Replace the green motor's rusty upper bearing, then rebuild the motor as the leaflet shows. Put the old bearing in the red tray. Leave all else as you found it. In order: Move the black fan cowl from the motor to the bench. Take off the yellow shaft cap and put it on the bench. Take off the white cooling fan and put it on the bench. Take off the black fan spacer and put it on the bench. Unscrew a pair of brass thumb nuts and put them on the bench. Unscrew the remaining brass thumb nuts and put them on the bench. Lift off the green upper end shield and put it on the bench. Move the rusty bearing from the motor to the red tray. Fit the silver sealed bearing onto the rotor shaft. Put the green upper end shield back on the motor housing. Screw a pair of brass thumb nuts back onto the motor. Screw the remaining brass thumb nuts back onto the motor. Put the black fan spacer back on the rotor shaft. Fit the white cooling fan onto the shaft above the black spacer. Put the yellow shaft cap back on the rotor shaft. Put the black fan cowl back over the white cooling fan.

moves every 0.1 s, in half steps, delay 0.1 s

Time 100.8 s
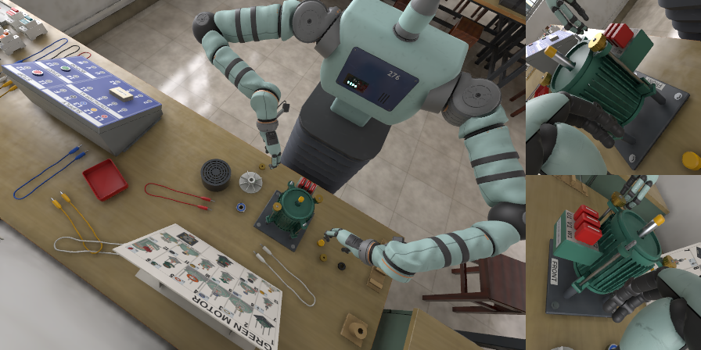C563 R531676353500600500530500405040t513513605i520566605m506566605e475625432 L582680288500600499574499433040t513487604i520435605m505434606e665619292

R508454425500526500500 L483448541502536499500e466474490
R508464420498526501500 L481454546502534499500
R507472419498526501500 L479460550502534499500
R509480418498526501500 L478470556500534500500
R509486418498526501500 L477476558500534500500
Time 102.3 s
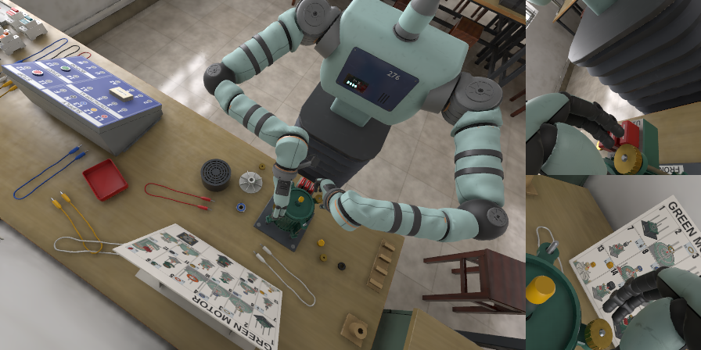C563 R535670310500600500485500401040t513513605i520566605m506566605e487632388 L568670319500600500510500401040t513487604i520435605m505434606e639616291

L501498502
hold
Rt500503500i500497500m500497500 Lt500497500i500503500m501504499
Rt500509500i500492500m500491500 Lt500492500i500508500m501509499
R501498502500502500500t500512500i500488500m500488500 Lt500488501i500512500m500512500
Rt500504500i500498500m500499500 L501498502500502500500t500497500i499501500m500501500
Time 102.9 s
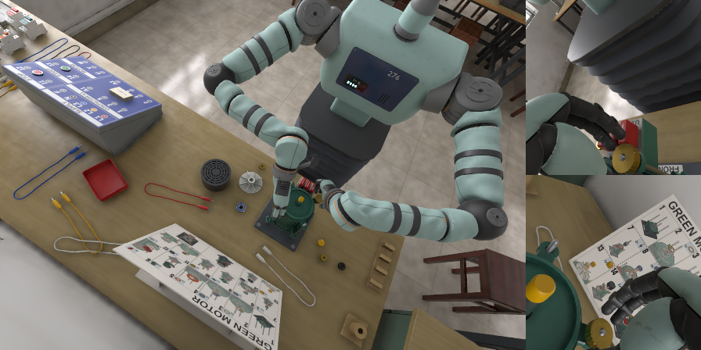C563 R535670310500600500484500401029t513518605i520561605m506560605e488632388 L568670319500600500510500401030t513482604i520440605m506440605e639616291

Rt500510498i499495499m500496498 Lt500491498i499504499m500504499
Rt501515495i499494498m499494497 Lt501487496i499505498m500506497
Rt501518494i499491498m499491497 L501496502t501483495i499510498m500509497
hold
R500496500500492500500t501517495i499492498 L501498502500492500500m499508498
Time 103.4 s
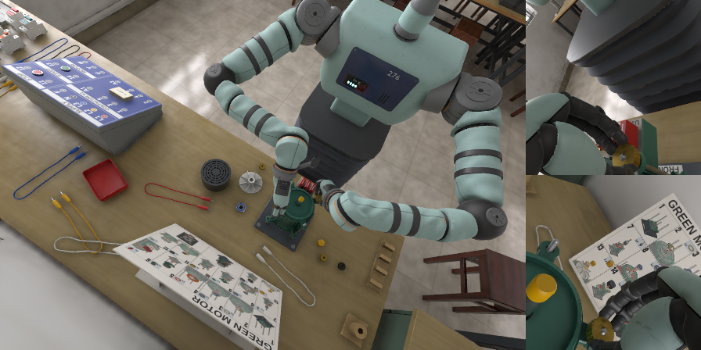C563 R535671311500600500484500401017t513524604i520555605m505554604e488632388 L568670319500600500510500400018t513475604i520445605m506445604e639616291

R500496500501454502500 L501498502500454500500t501484495e535496495
R501496502501414502500 L501498502500412500500
R501496502500394500500 L501498502498394501500m500508497
R500496500501392497500 L501498502498392501500t502484495
R500496500501394497500 L503500501498394501500
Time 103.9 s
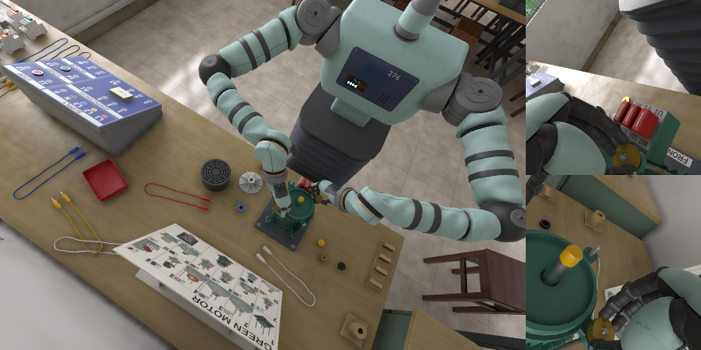C563 R535671311499600501547502412017t513525604i520555605m505555604e484628392 L568670319501600499569498428017t512475604i520445605m505445605e650614290

R500496500499396498500 L503500501501396502500
R502496499499396498500 L501500502501398502500
R503498501501396497500 L501500502499398503500
R503496501502394499500 L501498502499394503500
R503496501500392500500 L500498500498390501500
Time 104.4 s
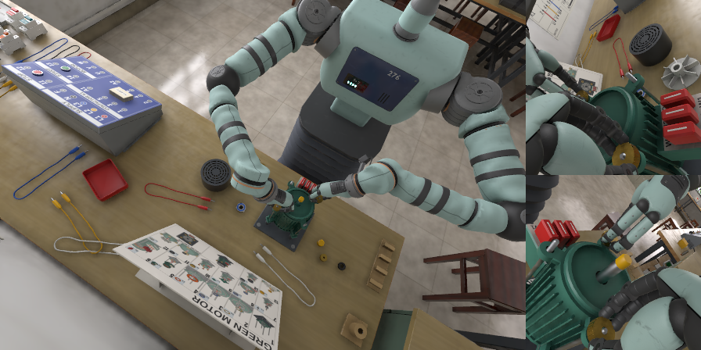C563 R535671310500600500600500493017t513525604i520555605m505555604e490627381 L568670319501600500598499519017t512475604i520445605m505445605e657613290

R504498502500392500500 L500498500498390501500
R502496503501394502500 L500498500496394500500
R502496503499430503500 L500498500496430500500
R502496503499474503500 L500498500496474500500
R502496503 L500498500
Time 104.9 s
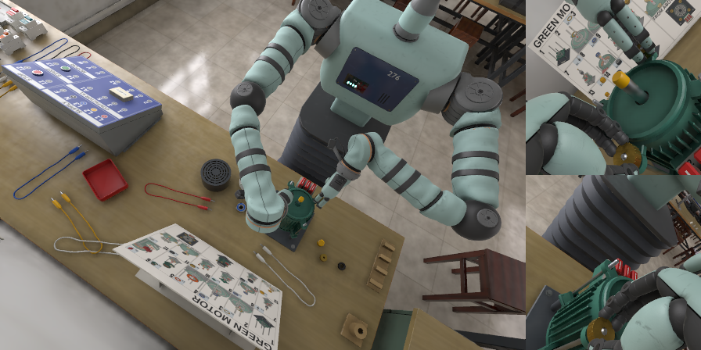C563 R535671310501600500573499569017t513525604i520555605m505555604e507621363 L568670319499600501552500585017t513475604i520445605m505446605e638619291

hold
R502496503501500502500t501514496i499493498 Lt502486496m500506498
Rt500506498i500497499m500498499 L500498500499498498500t501494498i499503499m500503499
Rt500499500i500501500m500501500 L500498500499500498500t500501500i500499500m500499500
R501498502499536503500 L500500500499536498500t500501500m500499500
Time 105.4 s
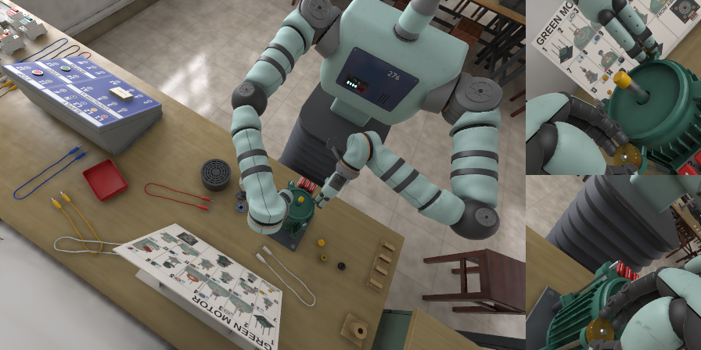C563 R535670310501600500572499570018t513523604i520555605m505555604e508621362 L568670319500600500551500586019t513476604i520445605m505445605e637619291

R499498503499582503500t500499500i500502500m500502500 L503500501500580500500t500501500i500498500m500498500
R500498504500604500500m500502500 L503498501500602500500i500498500m500498500
R499498503500608500500i500501500 L501498502500610500500
R499496503499608498500 L501498502500610500500
R499496503499606498500m500499500 L501496502501606502500
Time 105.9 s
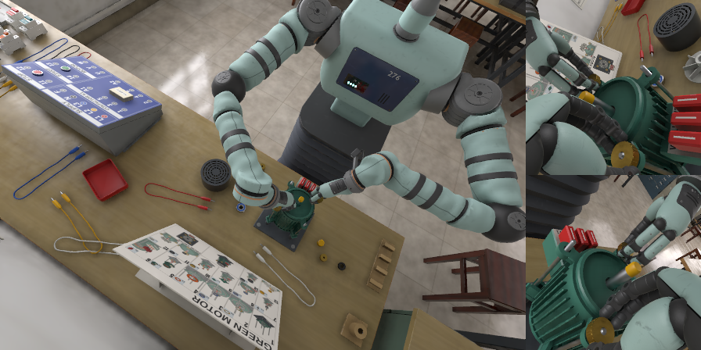C563 R535671310498600501600502496023t512522604i520557605m505557604e494626376 L568671319502600500598498521023t513478604i520442605m505442605e654618290

R499498503497604499500 L500494500501604502500
R499498503497604499500t500499500 L499496498503602501500
R502496503497604499500 L499496498503602501500
R504496502497606499500 L498494501503608501500
R503496501497608499500 L499496503503610501500
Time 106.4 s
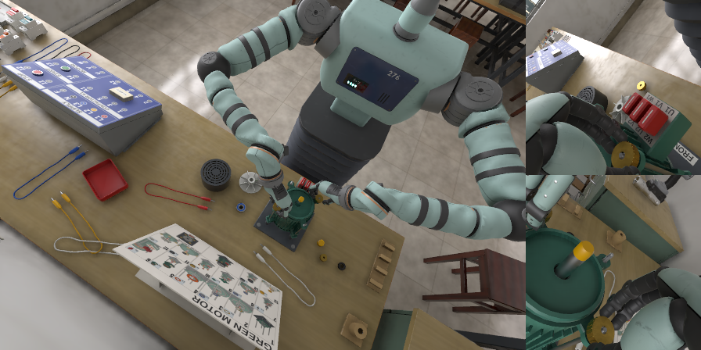C563 R535671311499600501550502413023t512521604i520558605m505556604e483625391 L568671318501600498571498430023t513478604i520442605m505442605e654610289

R501496502497610499500 L499496503503610501500
R501496502497582499500m500501500 L499496503502580499500t500501500
R503494501496536500500 L500496504502536499500
Rm501501501 L502496503
hold
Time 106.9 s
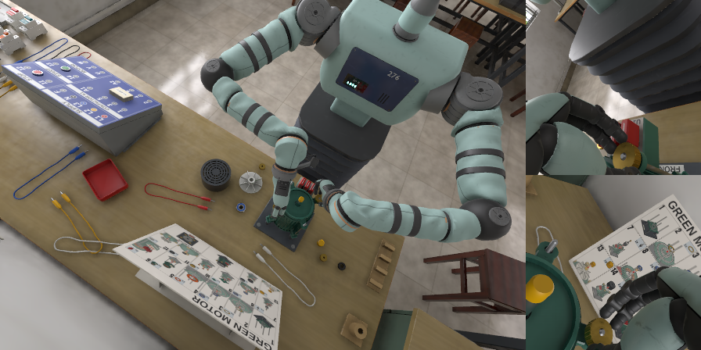C563 R535670310500600500484500401024t512521604i520558605m505557604e486627387 L568670319500600500511500401024t513478604i520442605m505442605e639614290

Rm501501501
Rt501505500i500495500m500495500 Lt500496500i500504500m500504500
R501498502503502501500m500495500 L501498502497502499500
Rt500501500i500499500m500499500 Li500504500m500504500
R501498502500500500500t501506498i500499499m500498498 L501498502500500500500t500496499i499501499m500501499
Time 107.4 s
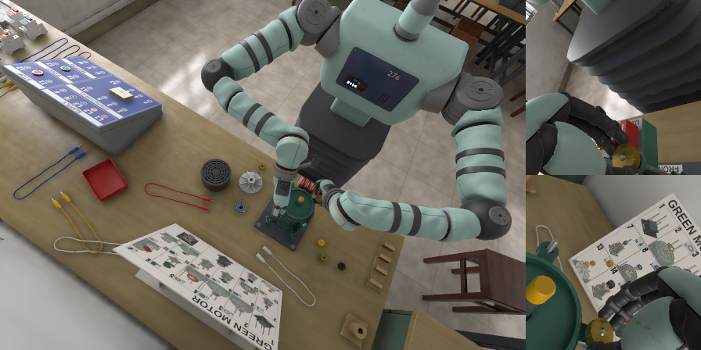C563 R535670310500600501483501401020t512522605i520555606m506555606e486627387 L568670319500600499510499400020t513477604i520445605m505444605e638614290

R501498502500470500500t501513496i499495498m500495497 L501498502500470500500t501489497i499504499m500504498
R501498502500426500500t502519494i499492497m499492496 L501498502500426500500t501483494i499508497m500507496
R503498501500400500500t501517495i499492498 L503498501498400501500t502483494
R501496502499392498500t501517495e492490510 L503498501498392501500t502483494i499509497m500508497e570472495
R500496500499394498500i499492498m500493498 L503498501499396503500
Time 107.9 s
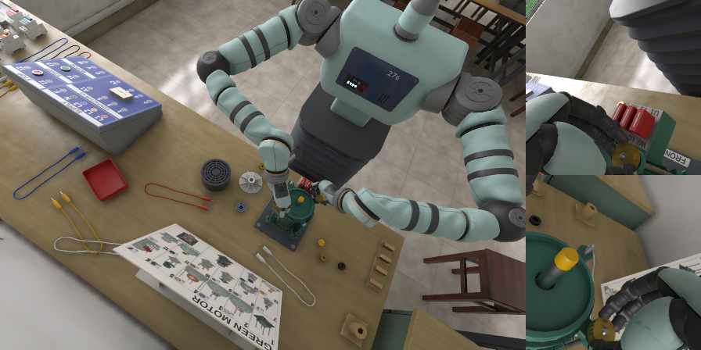C563 R535671311498600501540502408017t513525604i520555605m505554604e483625391 L568671318502600498563498423018t513475604i521445605m505445604e649613289

R500496500501398497500 L501498502499400503500t502484495i498509498
R502496499501400497500 L502498503501402502500e524514504
R503498501501396497500 L502498503501396502500e511552507
R503496501502392499500 L501498502498392501500
R504496502500390500500 L501498502497390502500
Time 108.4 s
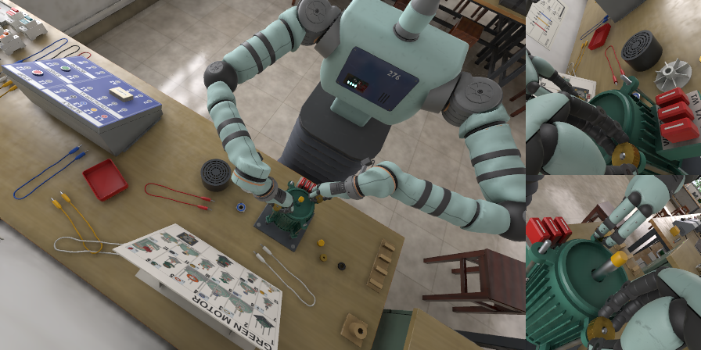C563 R535671310499600501599501484017t514525604i520555605m505555605e489625382 L568671319502600500599498510018t512475604i521445605m506445605e658612290

R504496502500390500500 L501498502497390502500
R504498502500392500500 L501498502498392501500
R502498503500412500500 L500496500497412499500
R502496503501456502500 L498496501495456499500
hold
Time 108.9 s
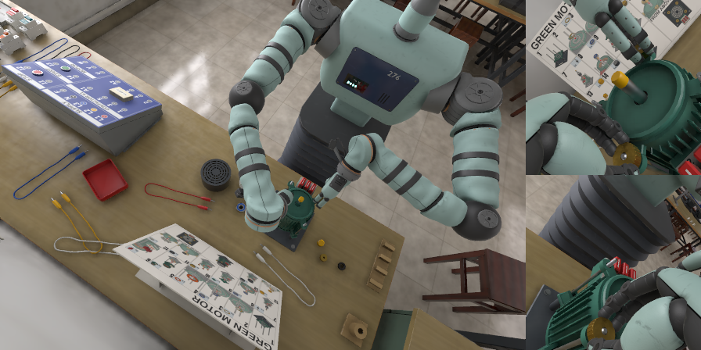C563 R535671310501600500573499568017t513525604i520555605m505554605e506620363 L568670319499600501553500585018t513476604i520446605m506446604e640620291

Rt499516494
R502498503501498502500
hold
hold
Rt500509498i499495499m500496499 Lt501490498i499504499m500504499
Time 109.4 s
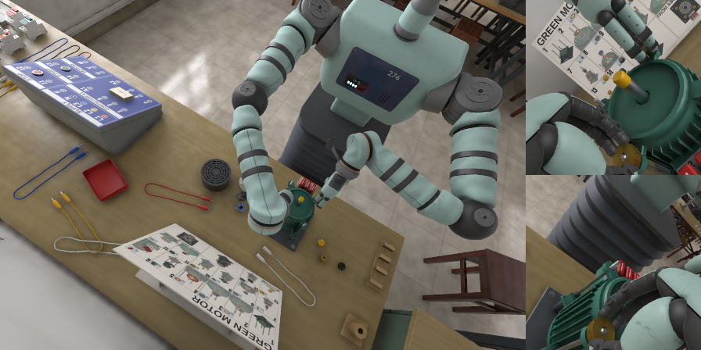C563 R535671310500600501572500570017t513525604i520555605m505554605e508620362 L568670319500600500551500586018t513476604i520446605m506446604e637620292

R502496503500506500500t500501500i500499500m500499500 L500498500500506500500t500499500i500501500m500501500
R502496503498544501500t500499500i500501500m500501500 L503498501502544499500t500501500i500499500m500499500
R502498503498588501500t500499500i500502500m500502500 L504498502501586497500t500501500i500498500m500498500
R499498503500606500500t500499500i500502500m500502500 L502498503500606500500t500501500i500498500m500497500e590484495
R499496503500608500500 L502498503500610500500
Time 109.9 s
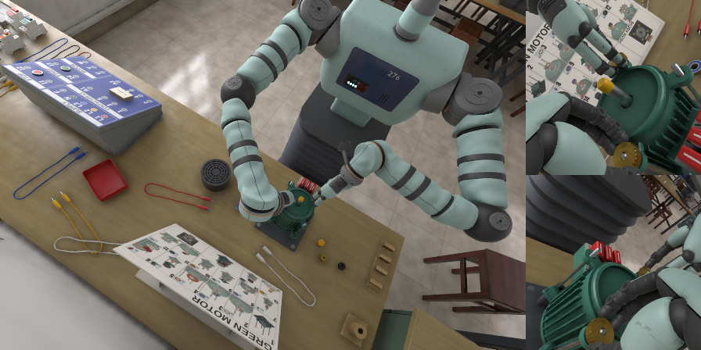C563 R535671310499600500595501532021t512522604i520556605m505556605e501622368 L568671319502600500583499556022t513478604i521443605m506444605e647621291

R499496503497606499500 L502498503501608502500
R499496503497604499500 L501496502503606501500
R499498503499604498500 L500496500503604501500
R499498503499604498500m500501500 L499496498501602502500m500501499
R502498503497606499500 L499496498501604502500
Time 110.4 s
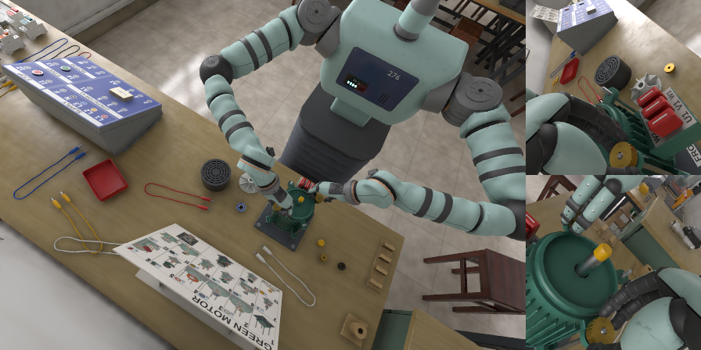C563 R535671310498600502577502437023t512521604i521557605m505557605e485625387 L568671319502600498591498460024t513478604i521443606m505442605e657610289

R504496502497606499500 L499494503503608501500
R504496502497608499500t500499500 L500494504504610500500
R503496501498606501500i499501500m501501500 L499496503503608498500m500501500
R502494499497572502500 L499496503502574499500
R500494500497528502500 L499496503500530500500
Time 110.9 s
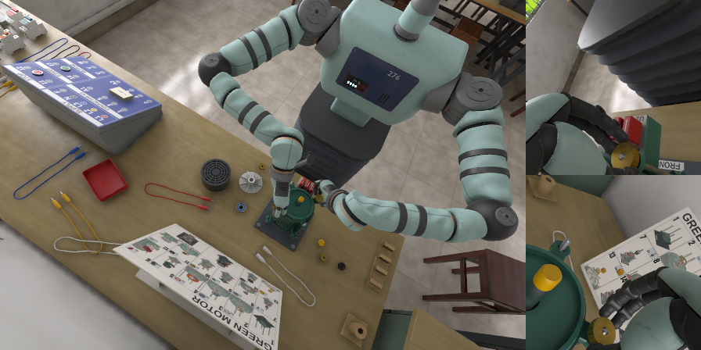C563 R535671310500600501491501400024t512521604i520558605m505558605e485624388 L568670318500600500517500401024t513479604i521443605m505443604e641614290

R501496502498506501500 L502496503500506500500
R504496502
hold
Rt500501500i500499500m500499500 Lt500498500i499502500m500500501
Rt500505500i500495500m500495500 L501498502t500496500i499504500m500503501
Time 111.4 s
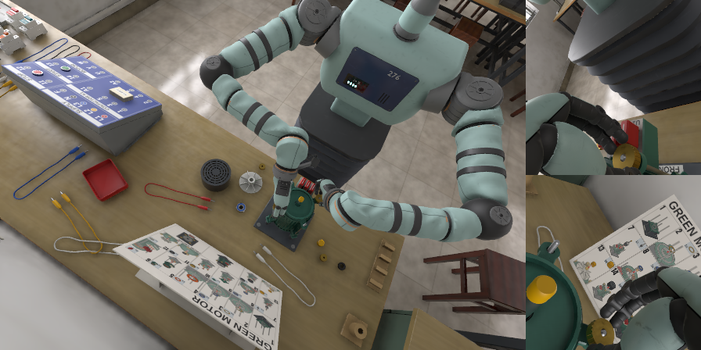C563 R535670310500600500485500401025t512520604i520558605m506559605e486625387 L568670319500600500511500401023t513479605i521443605m505443604e638614290

R501498502500502500500 L501498502500502500500
Rt500501500i500499500m499500500 Lt500497499i500502499m500500499
R501496502500498500500t501506498i500499499m500499499 L501498502500498500500t500490497i499505498m500503498
R501498502500462500500t501513496i499495498m500495497 L501500502500462500500t501483494i499508497m500506497
R501498502500418500500t502518494i499492497m500492497 L501498502498418501500t501481494i499509497m500507497
